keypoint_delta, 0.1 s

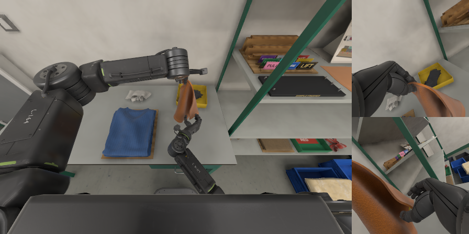R 82 509 366, -10 21 97, 99 0 10, 40, tips 12 13 104, 18 66 105, 3 66 105, -10 66 102, -23 68 92. L 42 336 437, 17 97 18, 3 17 -98, 0, tips 12 -34 105, 19 -44 106, 3 -40 106, -10 -38 102, -24 -40 91. Base. Head 0 54. Camera 861, 0 82 58, 100 0 0

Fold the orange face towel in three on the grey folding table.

R501501509504500500495500499t500500500i500500500m500500500r500500500l500500500 L500500500500500500500500500t506463479i496520490m502511493r500500500l500500500 B500500500
